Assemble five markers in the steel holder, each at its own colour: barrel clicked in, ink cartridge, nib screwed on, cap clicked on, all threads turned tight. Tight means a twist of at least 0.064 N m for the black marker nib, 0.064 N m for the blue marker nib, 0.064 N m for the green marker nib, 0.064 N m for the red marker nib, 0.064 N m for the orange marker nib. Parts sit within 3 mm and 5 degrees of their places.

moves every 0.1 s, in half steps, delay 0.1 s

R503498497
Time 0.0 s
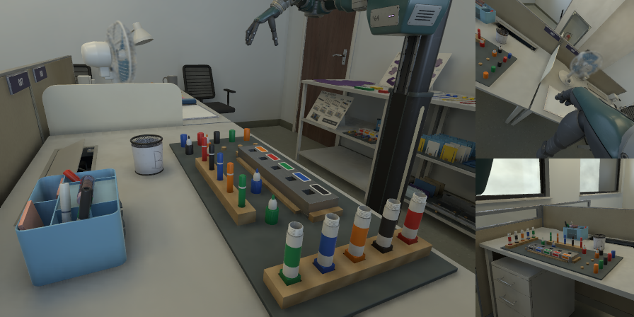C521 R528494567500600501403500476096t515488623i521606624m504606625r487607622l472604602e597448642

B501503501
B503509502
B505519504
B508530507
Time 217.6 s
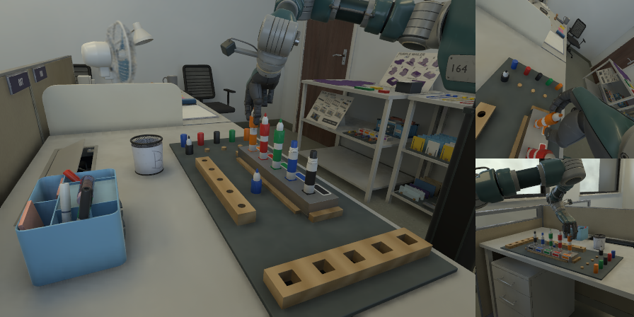C521 R513543435500600498473502596034t515522624i524571625m506571625r490540566l479539559e546465480

R504498499501384501500
R504500499503384500500e545522596
R506500500501384499500e557546609
R506498503500384500500
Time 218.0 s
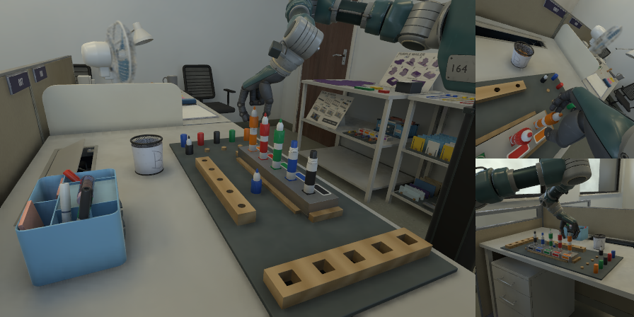C521 R514544434501600499410501544034t515522624i524571625m506571625r490540566l479539559e553466497

R503498506500388503500
R501498504500396503500
R501498501499406501500
R500498500499416501500
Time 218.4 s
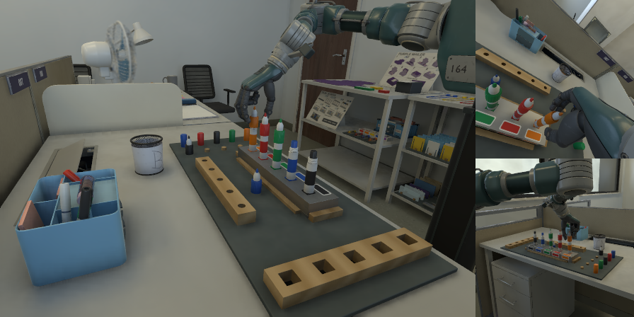C521 R515543435501600500405501468034t515522624i524571625m506571625r490540566l479539559e566474516

R499500501499436501500
R499500501500466500500
hold
hold
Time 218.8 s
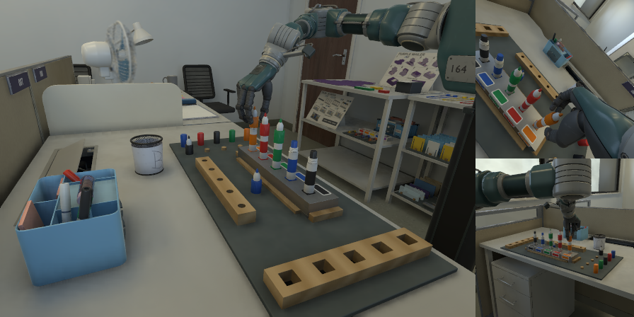C521 R515543435500600500424500435034t515522624i524571625m506571625r490540566l479539559e572477521

hold
Rt501509500i498497500m498496501
Ri498492498m498492497
Rt501509500m498492497
R503498500t501510499i499493498m499492497
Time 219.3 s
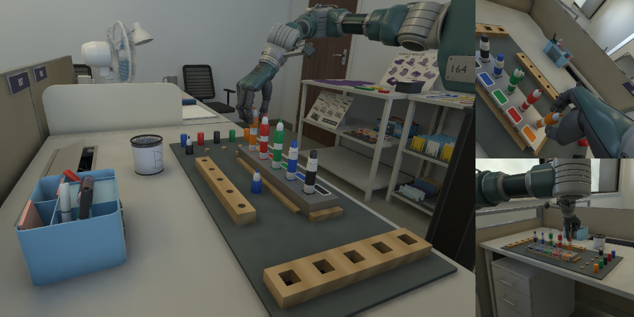C521 R515543435500600500424500435024t515528625i522567625m505567625r490540566l479539559e572477521

Rt501511499i500494499m499493497
Rt500513498m500493497
Rt500515496m500493497
Rt499515496
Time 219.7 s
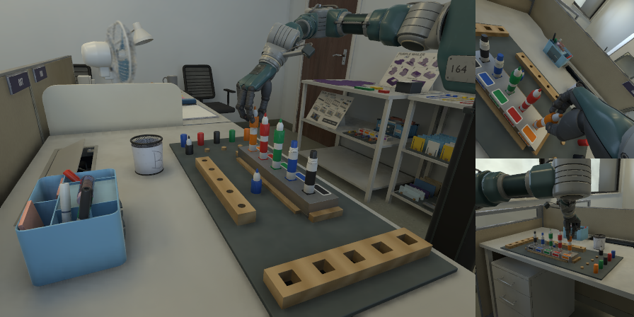C521 R515543435500600500424501435016t516532625i522564624m503563623r490540566l479539559e572477521

Rt498516496
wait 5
R501500499
hold
hold
R503502497500528500500
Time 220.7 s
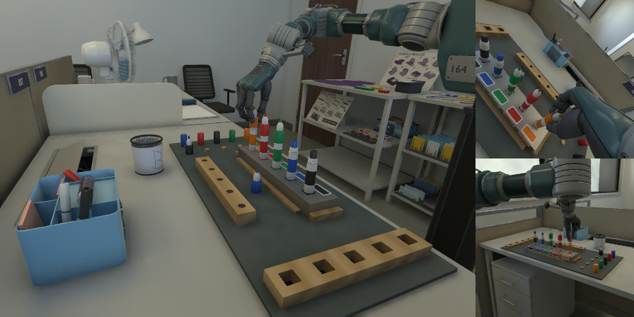C521 R515543435501600500424501435015t515534626i523564624m503563623r490540566l479539559e572476521

R501502496500558500500
R501502496500582500500
R501502496500598500500
R501502496500608503500
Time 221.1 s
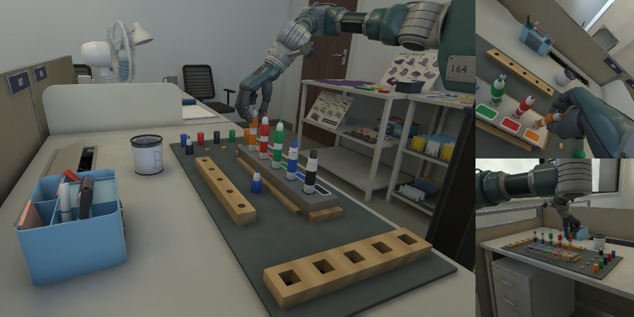C521 R515543435501600500404501473015t514534626i523564624m503564623r490540566l479539559e568476518

R500502494501614501500
R500500494501616501500
R500500497501618501500
R501502499501618501500
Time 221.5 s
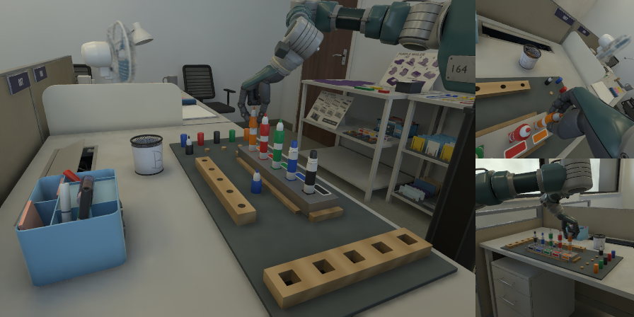C521 R514543435501600499414501551015t514534626i523564624m503564623r490540566l479539559e554473502

R501502499501618499500e458496412
R501502499501616499500e468474414
R501500499501616499500e478468424
R503500500500618500500e485484442
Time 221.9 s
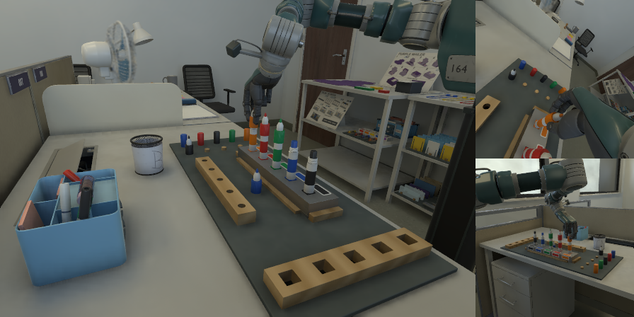C521 R513544435500600499480501598015t514534626i523564624m503564623r490540566l479539559e546471484

R501500501500618500500e489496458
R501500501500616500500
R501500501500614500500
R504500501499614499500e500522511
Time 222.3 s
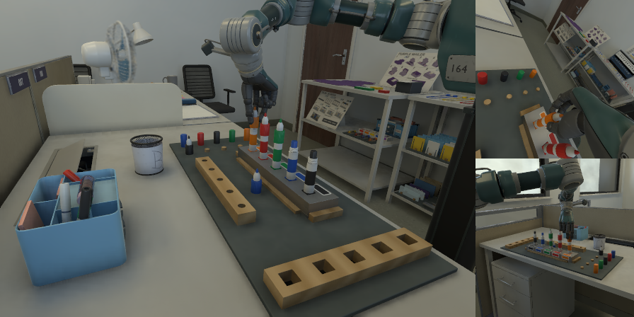C521 R513544435500600500560500580015t514534626i523564624m503564623r490540566l479539559e543469475

R504500501499616499500
R504500501499616499500
R504500501499616499500
R504500501500614500500
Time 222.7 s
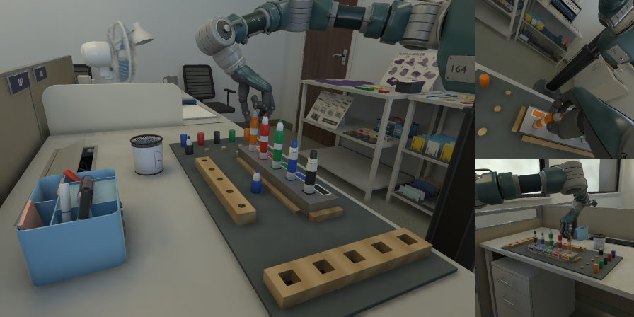C521 R513544436500600500600500509015t514534626i523564624m503564623r490540566l479539559e544473480

R504500501500614500500
R504500501500616500500
R504500501500614500500
R506500500499600499500
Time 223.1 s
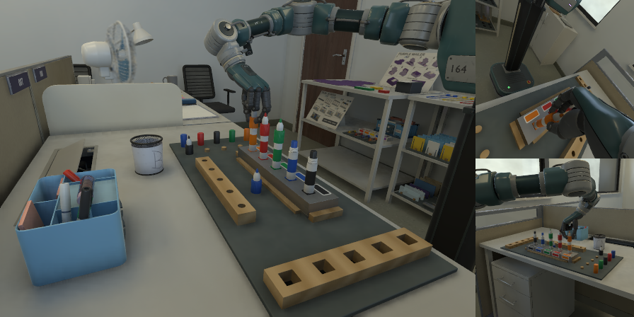C521 R513544436500600501574500432015t514534626i523564624m503564623r490540566l479539559e551475496

R506500500497582500500
R504500499499550501500
R501500499500520500500
hold
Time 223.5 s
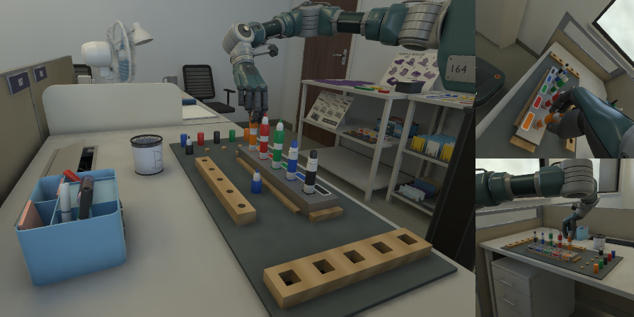C521 R514544436500600500533500406015t514534626i523564624m503564623r490540566l479539559e560476510

hold
R504500499
Rt500513497i499496499m501493498
Rt500505499i500498500m500497499
Rt500499500i500501500m500501500
Ri500501500
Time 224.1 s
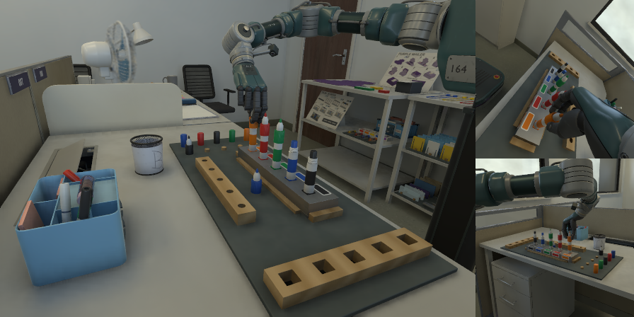C521 R514544436501600500533500405016t514533626i523564625m502565624r490540566l479539559e560476510

R503500500499498501500t500499500i500502500m500502500
R501500499500478500500t500498500i500503500m500502500e485496482
R501500499500450500500t500496499i500505500m500505500
R500500497501420501500t501489499i500508501m501509501
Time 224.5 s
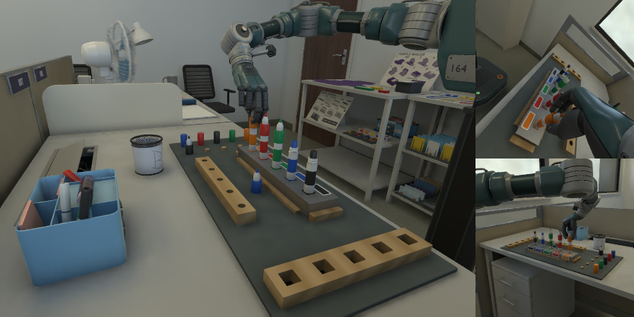C521 R514544436501600500542500409021t514531626i523567625m502567624r490540566l479539559e559476509

R500500497501398501500t501491498m503507501
R500496494500386500500t501495499i501502500e447494404
R501498496500384500500i501499500m502499501
R501496496501384501500i501497500m501498501
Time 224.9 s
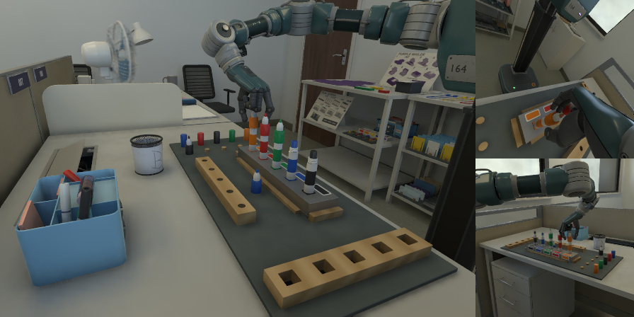C521 R513544436500600499592500461037t515522624i523573625m505575625r490540566l479539559e549476493

R503496497503384500500m501496500
R503498497503384500500
R501498496501384501500e489484455
R501498496501384501500
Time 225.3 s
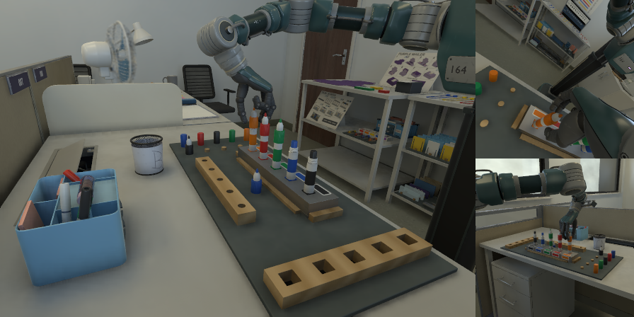C521 R513544435501600499591500542033t515522624i524571626m506571625r490540566l479539559e544474479

R503496497501384501500
R504498496501384501500
R504498496501386501500e508470511
R506500497501386501500
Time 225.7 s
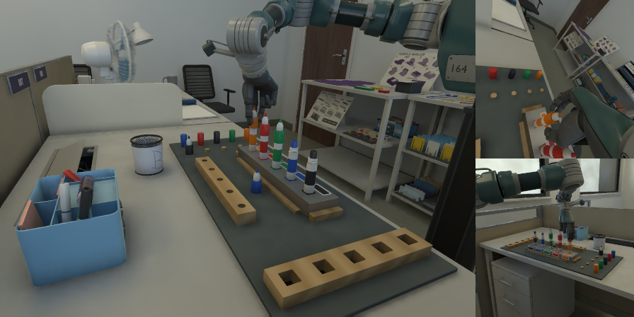C521 R513544435500600499530501596033t515522624i524571626m506571625r490540566l479539559e543470476

R504498499501386501500
R504498499501386501500
R503498500500384500500
R506498500501384499500
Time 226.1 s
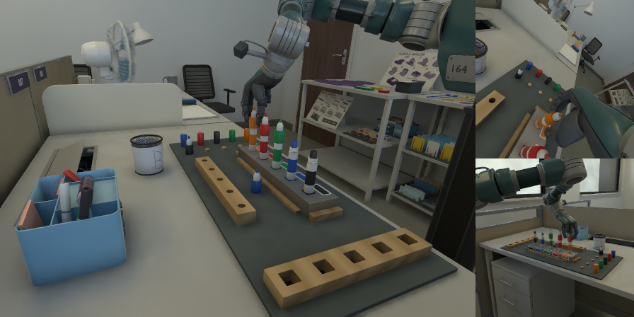C521 R514544434500600500450500586033t515522624i524571626m506571625r490540566l479539559e547465483

R506498500500386500500e548522599
R506500500500386500500e559544611
R503500503500386500500
R504500504499390501500
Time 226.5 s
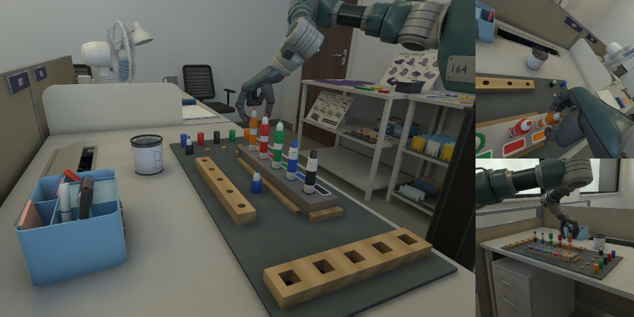C521 R515544434501600500402501521033t515522624i524571626m506571625r490540566l479539559e556469503

R503498503499398501500
R501498501499408501500
R499498501499420501500e538524536
R499498501497440500500
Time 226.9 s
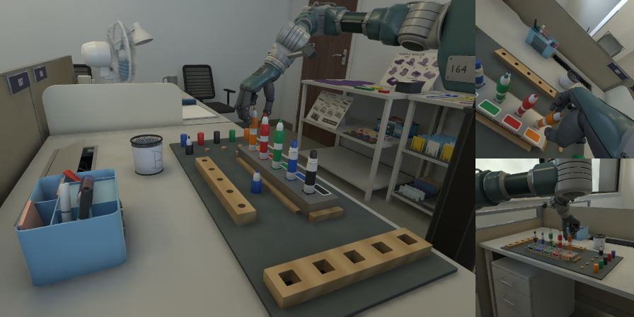C521 R515544435500600501413501452033t515522624i524571626m506571625r490540566l479539559e568475518

R500498503499470499500
R501498501500492500500
hold
hold
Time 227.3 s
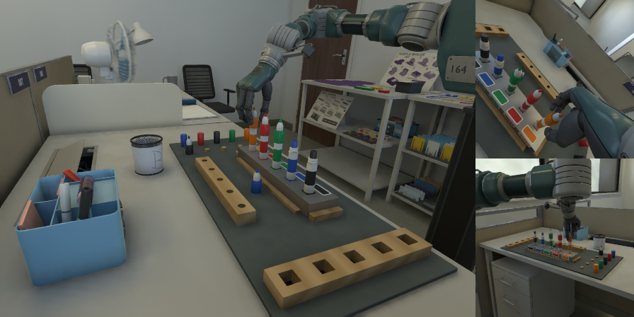C521 R515544435500600500424500435033t515522624i524571626m506571625r490540566l479539559e571477521

Rt501509501i498497501m498496501
Rt500509500i498492498m498492497
Rt501510500m498492497
Rt501511499i499492498m499492497
Rt501512498i500493498m499493497
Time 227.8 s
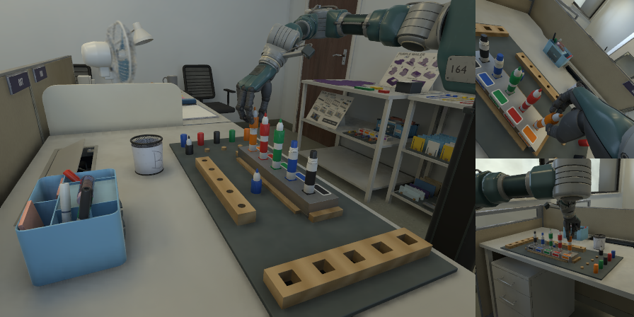C521 R515544435501600500424500435019t515530625i522565624m504565623r490540566l479539559e571477521

Rt501515497i500492498m500493497
Rt500515496
Rt499515496m501493497
Rt499516496i499494498
Rt498516496
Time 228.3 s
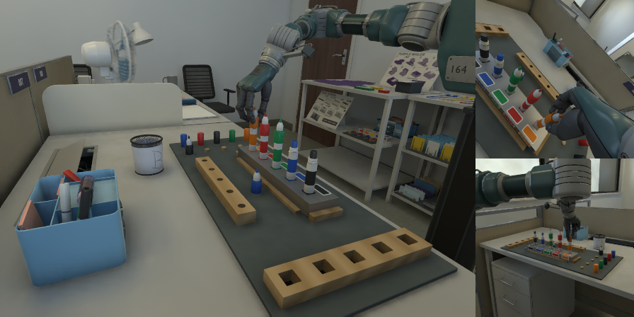C521 R515544435501600500424501435015t516532626i523563624m503563623r490540566l479539559e571477521

hold
hold
R501500499500528500500
R501500496500558500500
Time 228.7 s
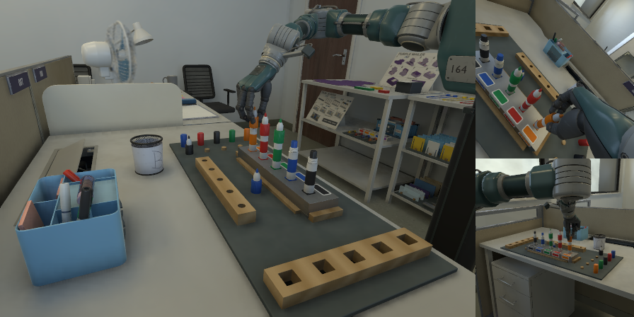C521 R515544435501600500424501435015t514533626i523563624m503563623r490540566l479539559e571477521

R501500496500582500500
R501500496501596501500
R500500497501608501500
R501500496500612503500
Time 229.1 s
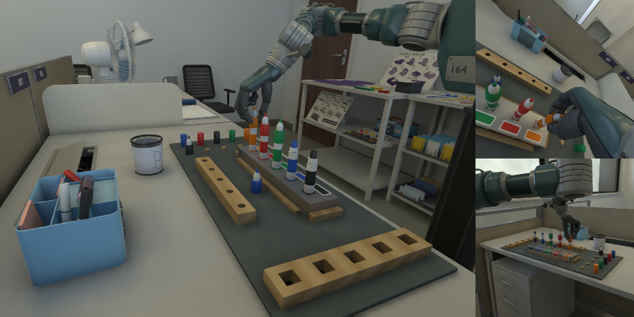C521 R514544435501600500401501483015t512533626i523562624m503564623r490540566l479539559e565476515

R500500497501616501500
R501500499500616500500
R501500499501616499500
R503500500501616499500e458490412
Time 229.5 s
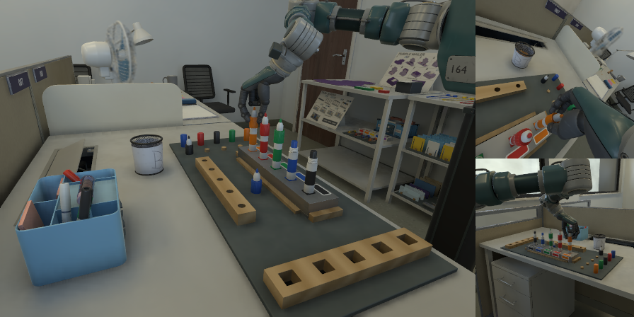C521 R514544435500600499420501560015t512533626i523562624m503564623r490540566l479539559e551474497

R503500500501616499500e468470414
R501498501501616499500e476468422
R501498501500616500500e485476439
R501498501500616500500
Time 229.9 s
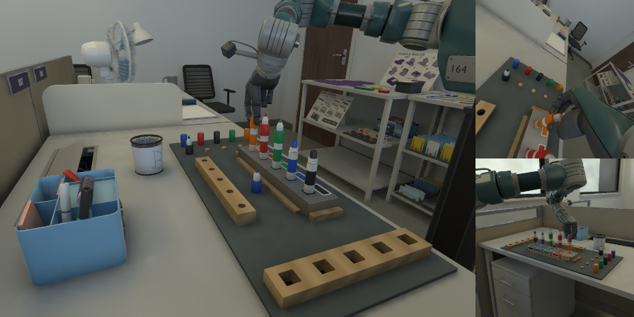C521 R513544435501600500491500600015t512533626i523562624m503564623r490540566l479539559e545470480

R503498500500614500500
R504500501500614500500e494524494
R504500501500614500500
R504500501500616500500
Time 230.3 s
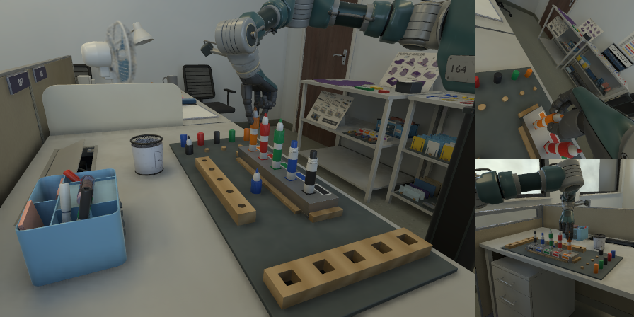C521 R513544436500600500568500574015t512533626i523562624m503564623r490540566l479539559e543471475

R504500501499616499500
R506500500499614499500e517512554
R506500500500614500500
R506498500500614500500
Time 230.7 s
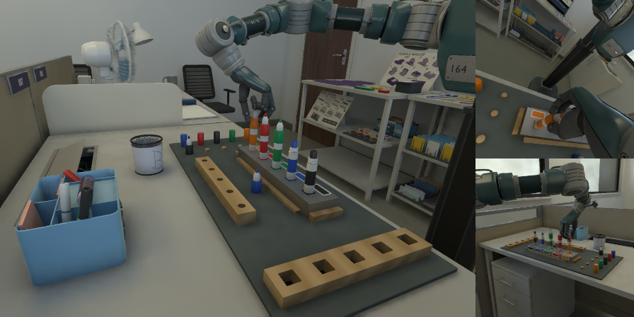C521 R513544436500600500600500499015t512533626i523562624m503564623r490540566l479539559e545475484

R506498500499616499500
R504500501499614499500
R504500499500600500500
R504498499500580500500
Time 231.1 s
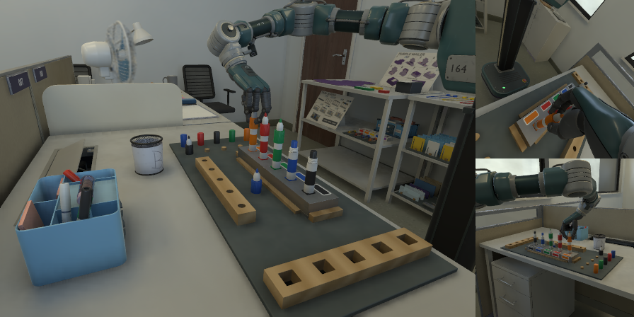C521 R514544436501600500567500426015t512533626i523562624m503564623r490540566l479539559e554476501

R503498497499550501500
hold
R501498499500504500500
hold
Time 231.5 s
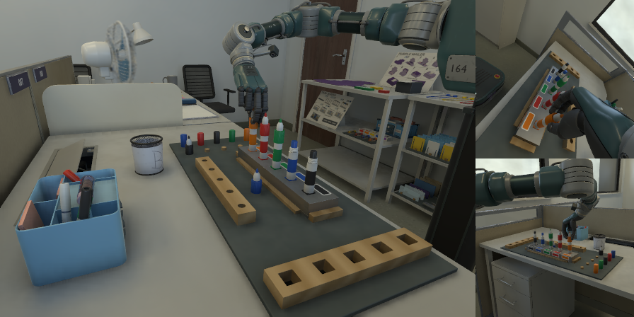C521 R514544436500600500533500406015t512533626i523562624m503564623r490540566l479539559e560476510

hold
Rt501513496i499495498m501493497
Rt501505499i500498500m500497499
Rt500499500i500501500m500501500
R504500499500494500500t500499500i500501500
R501500499500472500500t500499500i500502500m500502500
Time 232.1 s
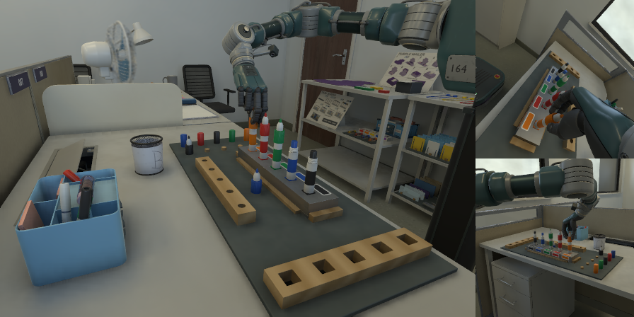C521 R514544436500600500533500406017t512532626i523563624m503565624r490540566l479539559e560476510

R501500499500444500500t500498500i500502500m500502500
R501500499500416500500t500496499i500505500m500505500
R503498497500396500500t502488498i500509501m501508501
R501498496500386500500t502491499i501507501m502507501e450498409
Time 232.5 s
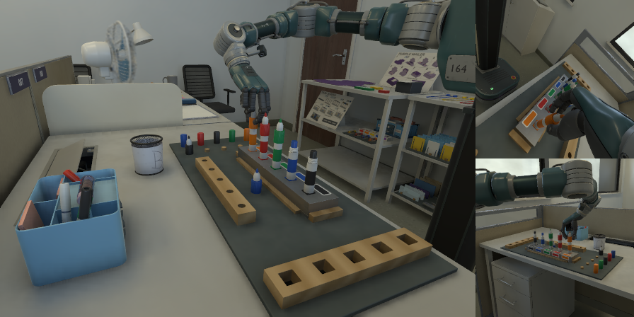C521 R514544436500600500565500424023t512529626i523566624m503568624r490540566l479539559e554477502

R501498496500384500500t502495499i501503501m503503501
R501498499501384501500t501500500i501499500m502499501
R501498499501384501500t501502500i500498500m501497501e474492428
R503498497503384500500m501497500
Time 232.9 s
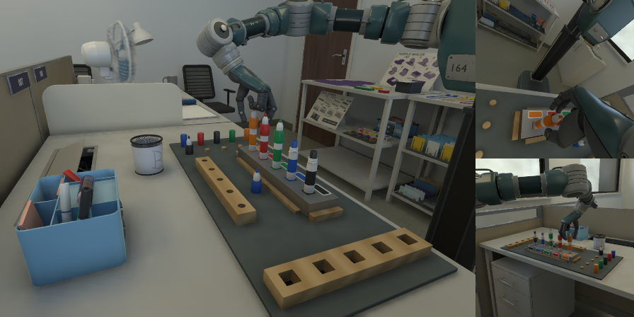C521 R513544436500600499600500496037t514521624i524572625m506574625r490540566l479539559e545476485

R503498497504384501500
R503498497503384503500m500499500e496468467
R501498499501384501500e502456479
R503498497501384501500
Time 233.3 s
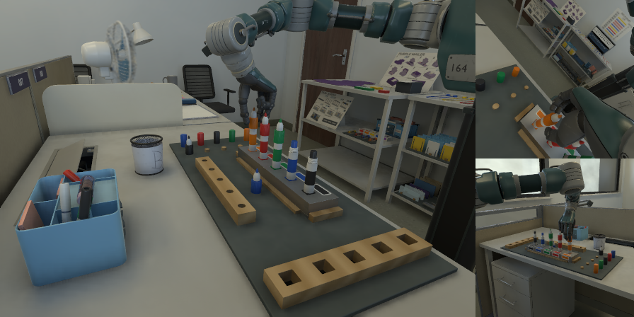C521 R513544435500600499570500571033t515523624i524571625m507571625r490540566l479539559e543472476

R503498497501384501500
R504500499501386501500e513476527
R504498499501386499500
R504498499501386499500
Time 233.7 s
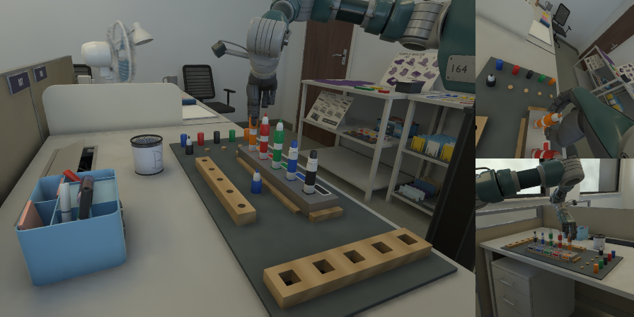C521 R513544435500600500494500600033t515523624i524571625m506571625r490540566l479539559e545465478

R504498499500386500500
R504500499500386500500e538522595
R506500500500386500500e549544609
R504500501499386501500
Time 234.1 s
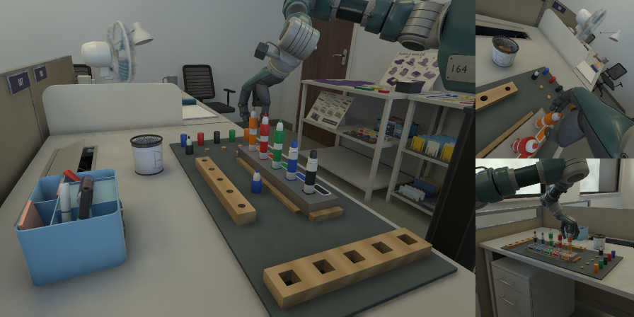C521 R514544435501600500423501563033t515523624i524571625m506571625r490540566l479539559e551465493

R504498501499386501500e572548606
R504498501499390501500
R503500503500396500500
R500498503499408501500
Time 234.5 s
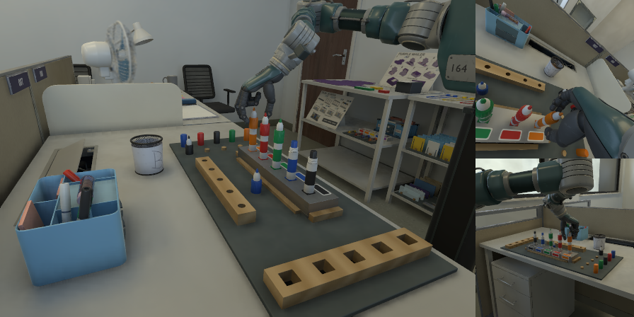C521 R515544435501600500401501487033t515523624i524571625m506571625r490540566l479539559e564474514

R499498501499422501500
R499498501497450500500
hold
R503498500500496500500
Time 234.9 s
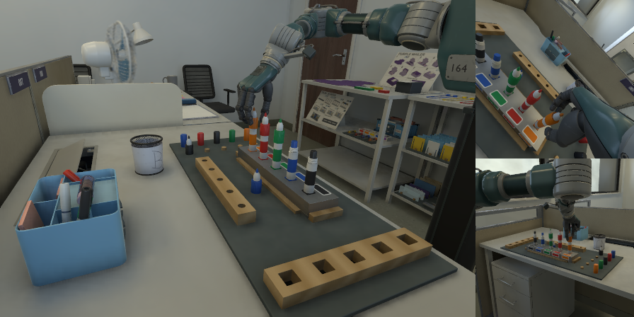C521 R515544435500600500423500437033t515523624i524571625m506571625r490540566l479539559e571477521

hold
Rt501502500i498499500m499498500
Rt501509501i499496501m498495501
Rt501511500i499492498m498491497
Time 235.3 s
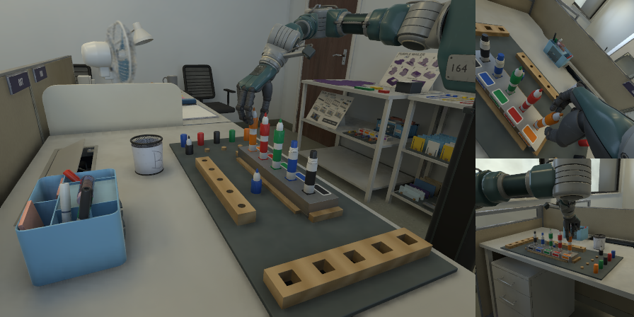C521 R515544435500600500424500435031t515524625i523570625m505570625r490540566l479539559e571477521

Rt501512500i499491498m499491497
Rt502514498i499491498m500491497
Rt502516496i499492497m500491496
Rt501518495i499491497
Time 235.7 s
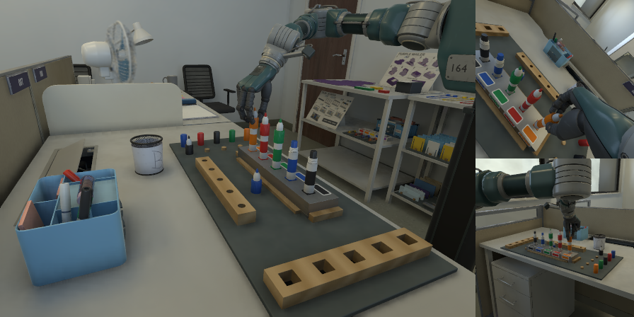C521 R515544435500600500424500435016t516532626i522564625m504564624r490540566l479539559e571477521

Rt500518495
Rt499518495
Rt498518495
Rt497519494
hold
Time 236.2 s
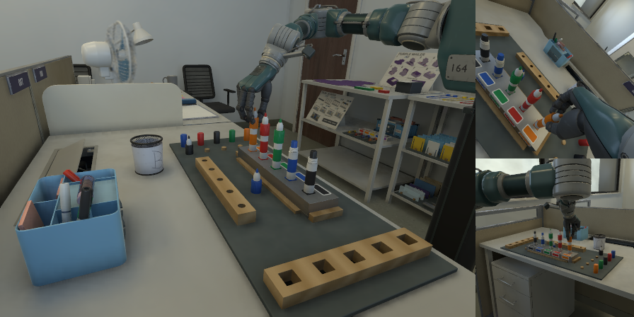C521 R515544435501600500424501435015t516533626i522563624m503563624r490540566l479539559e571477521

hold
R501500499500526500500
R500500497500556500500
R501500496500582500500
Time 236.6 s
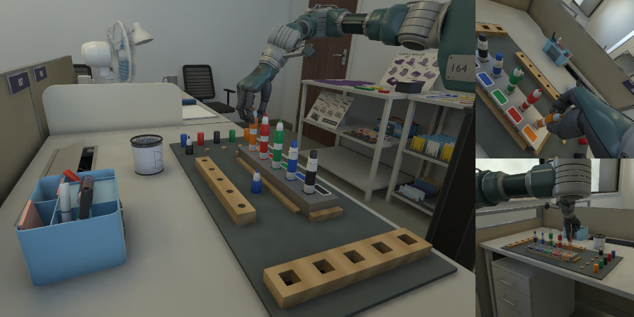C521 R515544435501600500420501440015t513533626i522563624m503564624r490540566l479539559e571477521

R501500496499598501500
R500500494500608503500
R499500496501612501500
R500500497500614500500
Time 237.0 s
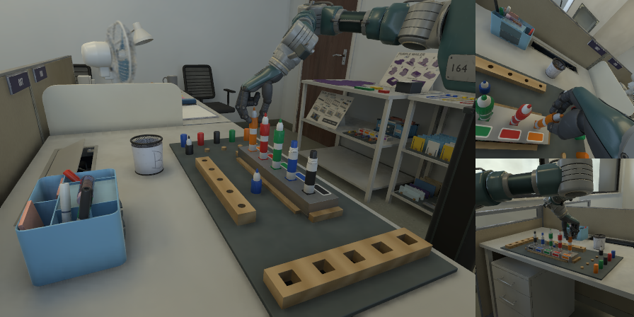C521 R514544435501600499400501502015t512534626i522563624m503565624r490540566l479539559e562475512

R501500499500612500500e441488406
R501500499501612499500
R500500500501614499500e458494412
R501500499501614499500e468482419
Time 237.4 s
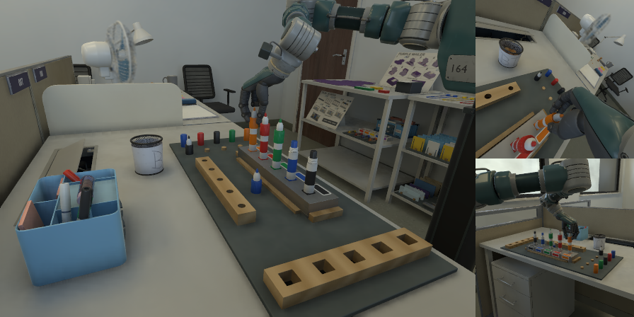C521 R513544435500600499432501574015t512534626i522563624m503565624r490540566l479539559e549473493

R503500500501612499500e476474425
R501500501500612500500e483484441
R501498501500612500500
R501498501500612500500
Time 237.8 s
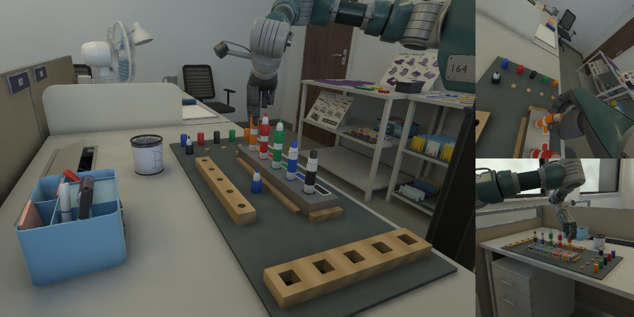C521 R513544435500600500507500600015t512534626i522563624m503565624r490540566l479539559e544469478

R501500501500612500500e493522487
R504500501500612500500
R504500501499610499500
R504500501499610499500
